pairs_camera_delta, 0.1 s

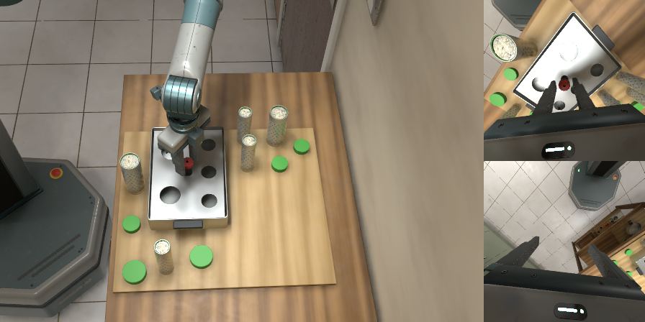R -655 180 956, -4 53 85, 73 -56 39, 128. L -133 4 1345, -4 53 84, 60 -67 45, 42. Base. Camera 1252, 4 -53 -85

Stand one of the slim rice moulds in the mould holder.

R: position x=+0 y=+0 z=+0 rotation rx=+0.0 ry=+0.0 rz=+0.0 | L: position x=+13 y=-21 z=-25 | base forward=+0 left=+0 turn_left=+0.0
